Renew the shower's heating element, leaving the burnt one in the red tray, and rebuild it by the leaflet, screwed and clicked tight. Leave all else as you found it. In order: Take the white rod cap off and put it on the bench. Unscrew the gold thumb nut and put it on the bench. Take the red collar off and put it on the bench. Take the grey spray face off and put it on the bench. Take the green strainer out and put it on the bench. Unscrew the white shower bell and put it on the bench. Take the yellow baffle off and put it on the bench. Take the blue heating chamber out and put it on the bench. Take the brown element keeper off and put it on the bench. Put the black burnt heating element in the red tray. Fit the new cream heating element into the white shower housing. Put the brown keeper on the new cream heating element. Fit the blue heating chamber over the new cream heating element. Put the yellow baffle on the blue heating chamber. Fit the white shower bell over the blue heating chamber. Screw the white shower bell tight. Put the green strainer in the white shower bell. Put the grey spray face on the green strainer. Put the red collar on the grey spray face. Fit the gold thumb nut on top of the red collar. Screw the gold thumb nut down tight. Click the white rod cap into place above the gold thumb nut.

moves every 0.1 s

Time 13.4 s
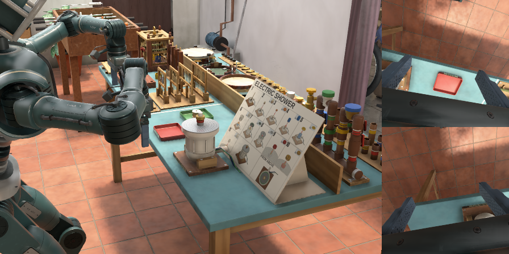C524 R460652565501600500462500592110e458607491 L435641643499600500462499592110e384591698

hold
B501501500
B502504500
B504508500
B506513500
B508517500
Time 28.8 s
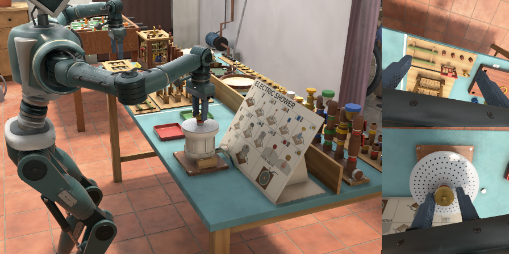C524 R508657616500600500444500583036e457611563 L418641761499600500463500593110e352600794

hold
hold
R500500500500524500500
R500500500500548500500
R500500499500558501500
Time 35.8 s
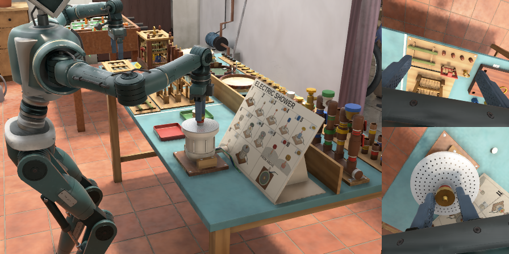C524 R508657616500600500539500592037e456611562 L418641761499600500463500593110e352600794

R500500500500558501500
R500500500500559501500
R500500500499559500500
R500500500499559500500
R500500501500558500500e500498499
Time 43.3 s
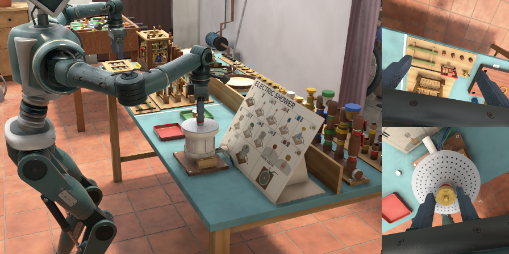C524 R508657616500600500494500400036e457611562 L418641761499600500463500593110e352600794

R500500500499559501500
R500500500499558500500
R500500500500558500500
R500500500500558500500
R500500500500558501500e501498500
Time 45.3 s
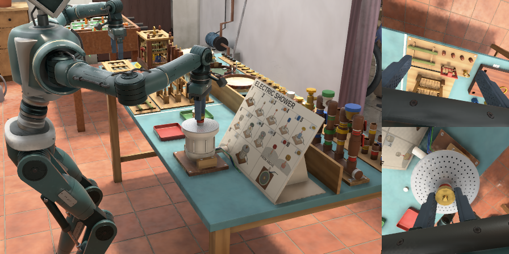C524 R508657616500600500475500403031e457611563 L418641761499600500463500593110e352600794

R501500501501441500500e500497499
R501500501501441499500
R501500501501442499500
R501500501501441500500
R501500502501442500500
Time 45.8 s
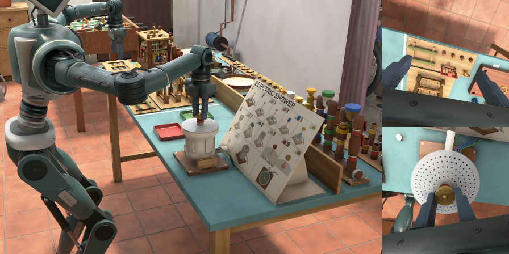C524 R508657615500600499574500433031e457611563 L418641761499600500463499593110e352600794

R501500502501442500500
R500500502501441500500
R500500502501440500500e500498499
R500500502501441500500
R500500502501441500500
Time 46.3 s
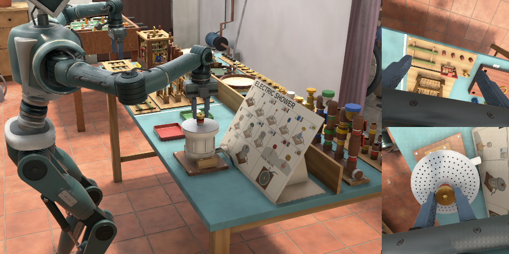C524 R508657615500600499594500534031e457611563 L418641761499600500463499593110e352600794

R499500502501442501500
R499500502501441501500
R499500502501441500500
R499500502501442500500e500498499
R499500501501442501500
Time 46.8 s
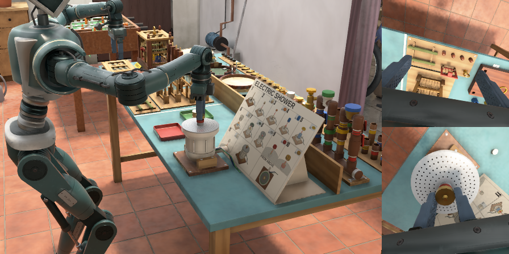C524 R509657616501600499514501599031e457611563 L418641761499600500463499593110e352600794

R499500501501442500500
R499500501501446500510
R499500501500466500506
R499500500500487500500
hold
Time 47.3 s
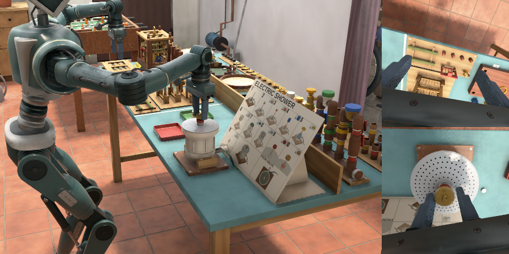C524 R508657616501600500444501583037e457611563 L418641761499600500463500593110e352600794

hold
hold
R500500500500524500500
R500500500500548501500
R500500500500558501500e501498500
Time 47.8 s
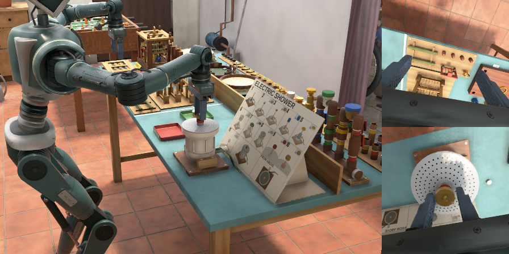C524 R508657616500600500474500597037e457611563 L418641761499600500463500593110e352600794

R500500500500559500500
R500499500500558500500
R500500500500559500500
R500500500500558500500
R500500501500558500500
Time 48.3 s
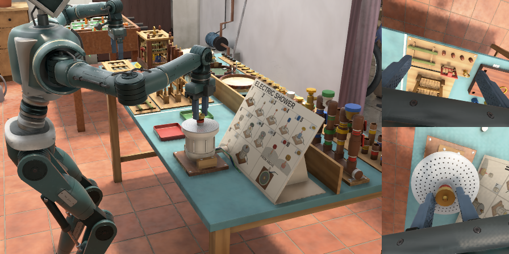C524 R508657616500600500574500567037e457611563 L418641761499600500463500593110e352600794

R500500500500558501500e501498500
R500500500500558501500
R500500500500558500500
R500501500500558500500
R500500500500559500500
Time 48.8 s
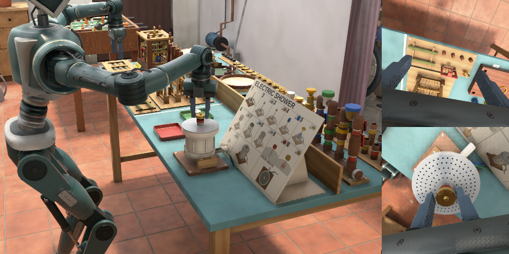C524 R508657616500600500594500467037e457611563 L418641761499600500463500593110e352600794

R500499500500559500500e501498499
R500500500500558501500
R500500500500558501500
R500500500499558501500
R500500500499558500500
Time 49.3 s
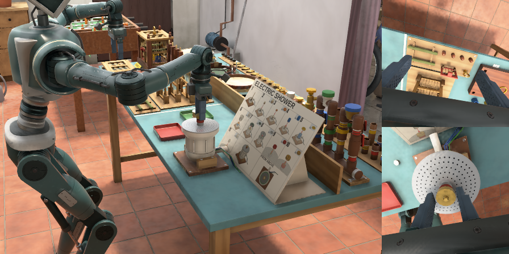C524 R508657616499600500514500401037e457611563 L418641761499600500463499593110e352600794

R500500500500558500500e500498499
R500500500500558500500
R500500500500558500500
R500501500500558501500
R500500500500558501500
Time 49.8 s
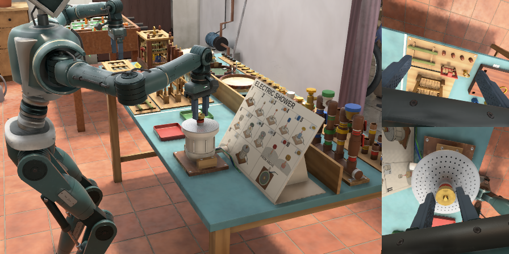C524 R508657616500600500419500441037e457611562 L418641761499600500463500593110e352600794

R500500500499558500500
R500500500499558500500e500498499
R500500500500555500463
R500499500500535500500
hold
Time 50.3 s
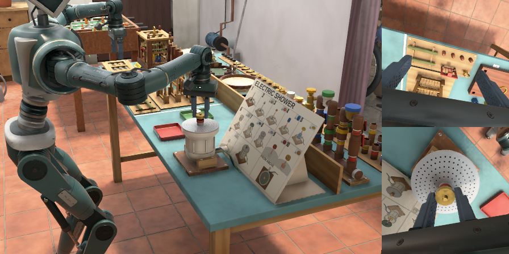C524 R508657616501600500405501530030e457611562 L418641761499600500463499593110e352600794

hold
R500500500500496500500
R500500500500476500500
R500500500500454500500
R500500500500444500500
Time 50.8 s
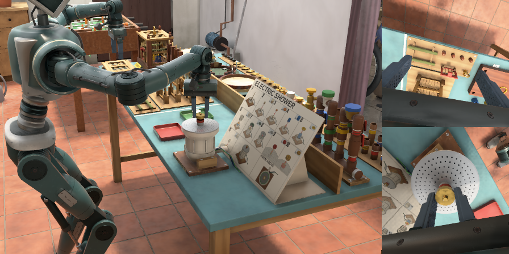C524 R508657616500600500400500497030e457611563 L418641761499600500463500593110e352600794

R500500500500442500500
R500500500500442500500e500498499
R500500500501441500500
R500500500501442500500
R500500500500441500500
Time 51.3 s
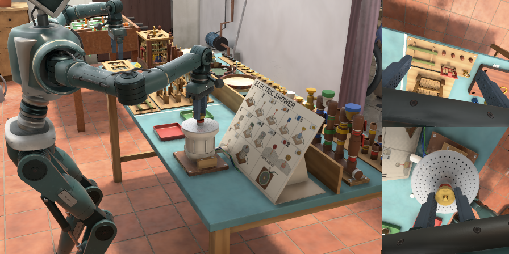C524 R508657616499600500455500411030e457611563 L418641761499600500463500593110e352600794

R501500501500442499500
R501500501501442499500e500498499
R501500501501441499500
R501500501501441500500
R501500501501441500500
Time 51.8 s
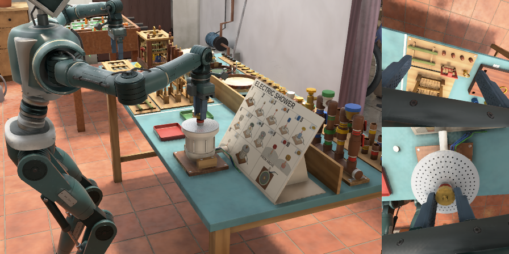C524 R508657616500600499558500419030e457611563 L418641761499600500463499593110e352600794

R500500501501442500500
R500500502501442500500
R500500502501441500500e500498499
R500500502501442500500
R500500502501442500500
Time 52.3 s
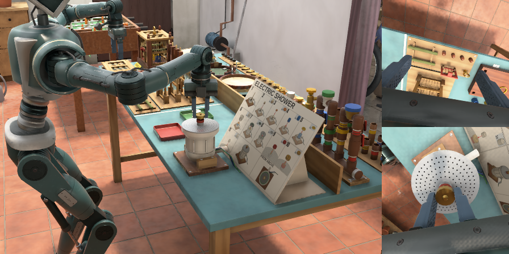C524 R508656615500600499599500512030e457611563 L418641761499600500463499593110e352600794

R500500502501441500500
R500500502501441500500
R499500502501441500500
R499500502501442500500e500498499
R499500502501442500500
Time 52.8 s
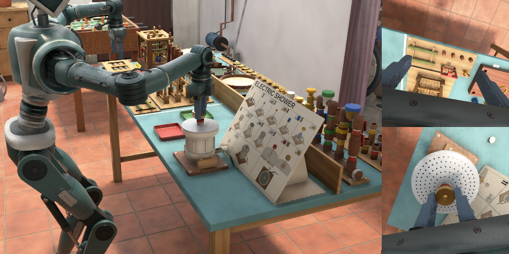C524 R509656616500600499536501593030e457611563 L418641761499600500463499593110e352600794

R499500501501441500500
R499500501501440500500
R499499501500445500500
R499498501500466500500
R499496500500487500500
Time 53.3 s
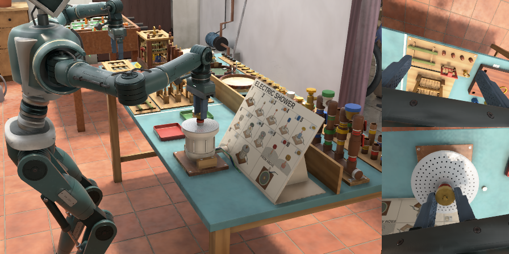C524 R508656616500600500446500584030e457611563 L418641761499600500463499593110e352600794

hold
hold
hold
R500492500
R499484502
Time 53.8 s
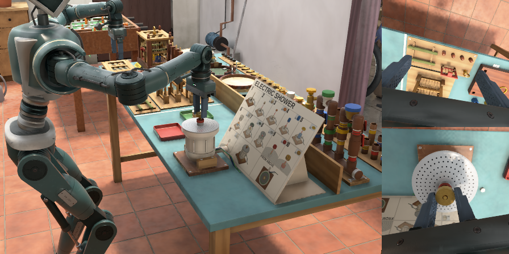C524 R508654616500600500444500583030e457611563 L418641761499600500463499593110e352600794

R492477507500502500500
R483477515500504500500e502489504
R474493525500507500500
R465513534500509501500
R461525537500509501500
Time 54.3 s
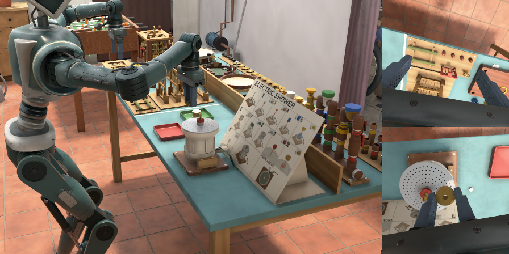C524 R498649626501600500452500588030e458608565 L418641761499600500463499593110e352601794

R462529536500509501500
R464533536500509500500
R469538532500508500500
R478548523
R489555512501502500500
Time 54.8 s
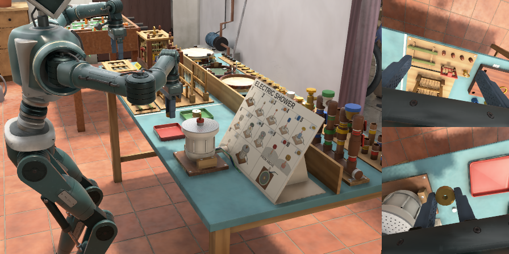C524 R481669644500600499464501593030e463615572 L418641761499600500463500593110e352601794

R496559505501501500500
R498558502
R499550500e499516504
R500538500
R501522500
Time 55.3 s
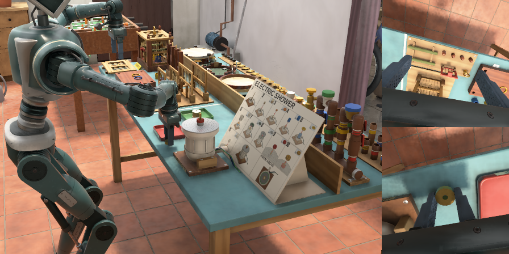C524 R480697645500600500465500594030e463626574 L418641761499600500463500593110e352600794

R500511500500500500518
R500503500
hold
hold
hold
hold
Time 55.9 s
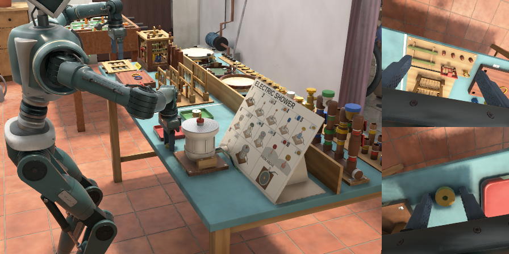C524 R480700645500600500465500594048e463627575 L418641761499600500463500593110e352601794

R500484500
R500468500500500500494
R501455500
R500449499
R500446497
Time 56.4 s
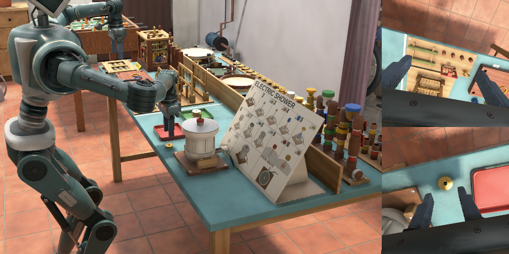C524 R480683645500600500465500594042e463620573 L418641761499600500463500593110e352601794

R503447494
R510452487
R519457478
R527464472
R532470469
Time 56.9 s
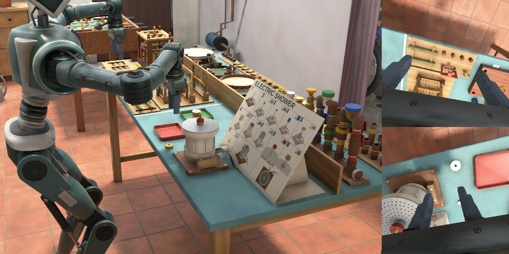C524 R487658636500600500465500594042e460612567 L418641761499600500463500593110e352601794

R536476468e492489489
R537479467
R536482468
R532489472
R523508481
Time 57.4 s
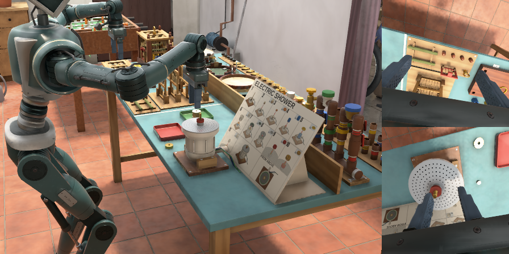C524 R505647619500600500465500594042e457608564 L418641761499600500463500593110e352600794

R513526489
R505532495
R501527498500500499460
R500516500500500499460
R500506501500500500461
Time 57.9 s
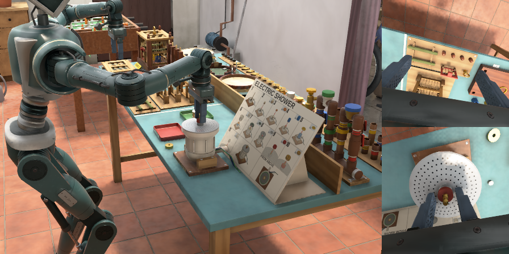C524 R508660616500600500465500594030e456612562 L418641761499600500463500593110e352600794

hold
hold
hold
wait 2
R500485500
R500470499500501500500
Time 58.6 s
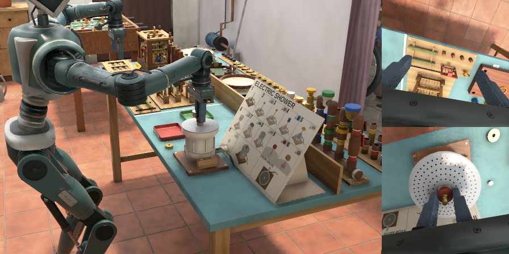C524 R508658616500600500465500594024e457611563 L418641761499600500463499593110e352600794

R500465497500503500500
R501472494500505500500
R504487487500511500500
R507503478500516500500
R511517469500518500500
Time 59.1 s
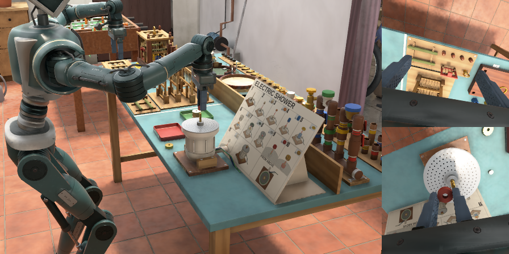C524 R510647610500600500480500598024e456608561 L418641761499600500463500593110e352600794

R516524463500518500500
R519528460500516500500
R520531459500514500500
R520535460500511500500
R519538464500509499500
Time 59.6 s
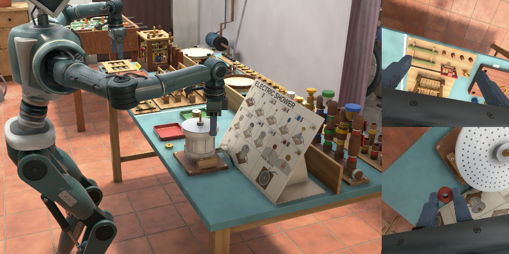C524 R519663589499600500508500600024e452613557 L418641761499600500463500593110e352600794

R516544471500507499500e501508501
R511549480499505499500e504508504
R507553487499503499500e503513505
R504553493500502500500
R502546497
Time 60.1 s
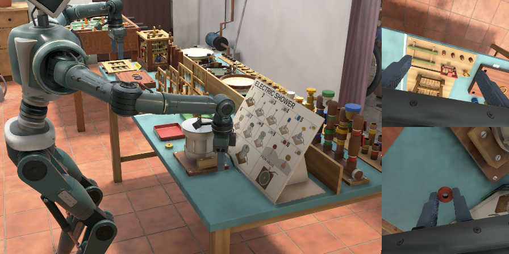C524 R524689578500600500517500599024e454619560 L418641761499600500463500593110e352600794

R501535500
R500520501500500499500
R500509501500500499517
hold
hold
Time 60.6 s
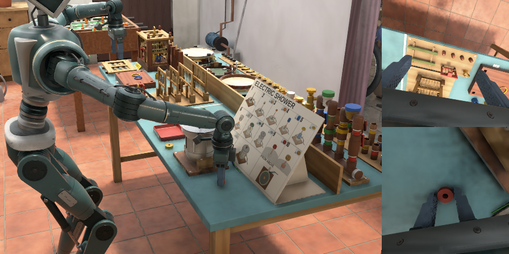C524 R524700578500600500517500599034e455623562 L418641761499600500463500593110e352600794

R500500500
hold
hold
R500484500
R499467500
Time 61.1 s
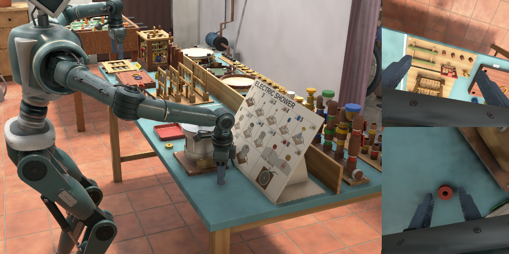C524 R524695578500600500517500599041e454622561 L418641761499600500463499593110e352600794

R499454502500499500500
R497449505500497501500
R496447511500494500500
R494449516500492500500
R491453524500489501500
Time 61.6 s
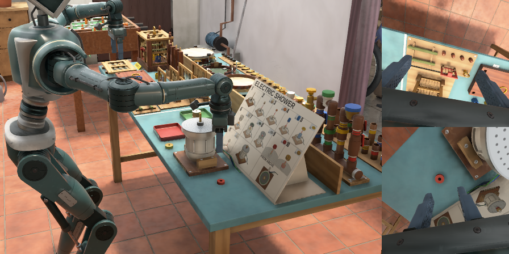C524 R522668584501600500507500600041e452614557 L418641761499600500463499593110e352600794

R488458530500486501500
R485461536500484500500
R482466539500484500500e505488506 Le500500500
R480472542500484500500
R479478542500484501500
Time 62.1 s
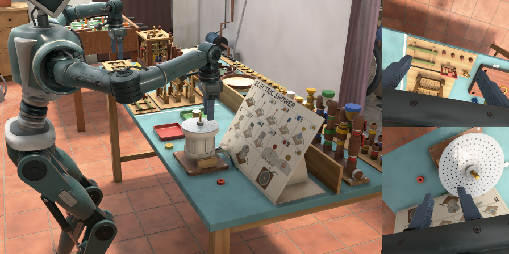C524 R514650605501600500478500598041e454609560 L418641761499600500463499593110e352600794

R481487538500486501500
R485498530500490500500
R491518518500494500500
R497535507
R499538501
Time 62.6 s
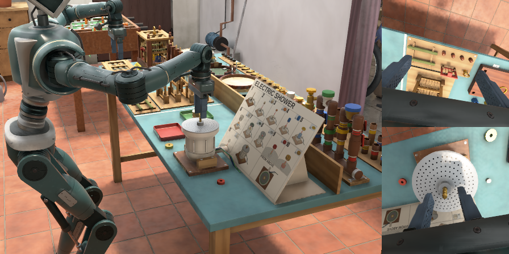C524 R508657616500600499465501594041e457610563 L418641761499600500463499593110e352600794

R500529500501500500460
R500515500501500500460
R500506500500500500460
hold
R500500500
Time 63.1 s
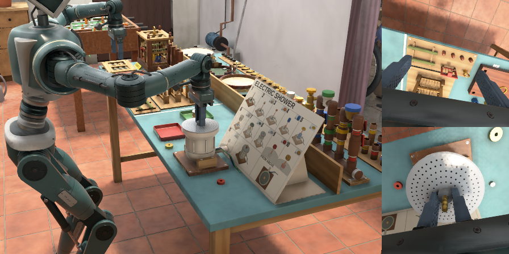C524 R508663616500600500465500594023e456613562 L418641761499600500463500593110e352600794

hold
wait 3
R500477500
R500454500
R500447504
R500458511
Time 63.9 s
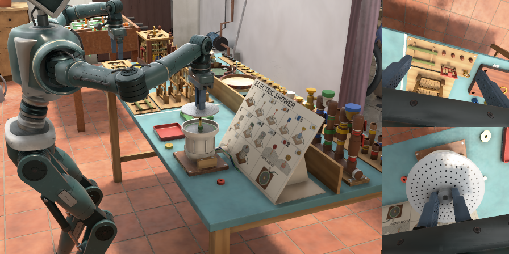C524 R508646617500600500465500594023e457609564 L418641761499600500463500593110e352600794

R502480526e513489520
R503501540
R505516548
R506523551
R505527550
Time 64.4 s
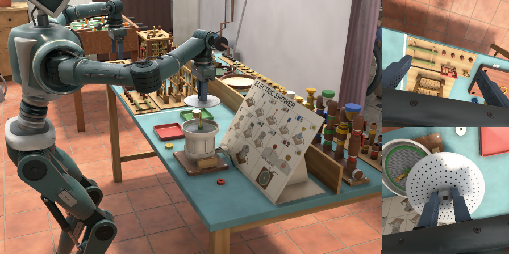C524 R511650640500600500465500594023e466607579 L418641761499600500463499593110e352600794

R505528549
R505530549
R506530549
R506531548
R506533546
